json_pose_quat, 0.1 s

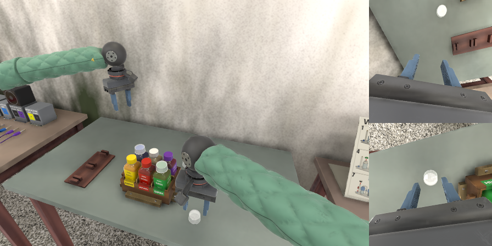R 495 -384 53, 0 0 -100, 0 100 0, 49. L 767 11 207, 0 0 -100, -88 47 0, 50. Camera 135 -451 556, 83 24 -50, 29 -96 2
{"right": {"position": [0.495, -0.384, 0.053], "rotation": [0.001, 0.001, 1.000, 0.001], "gripper": 0.049}, "left": {"position": [0.767, 0.011, 0.207], "rotation": [0.001, 0.513, -0.858, 0.000], "gripper": 0.050}}

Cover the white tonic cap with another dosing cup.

{"right": {"position": [0.495, -0.384, 0.034]}}
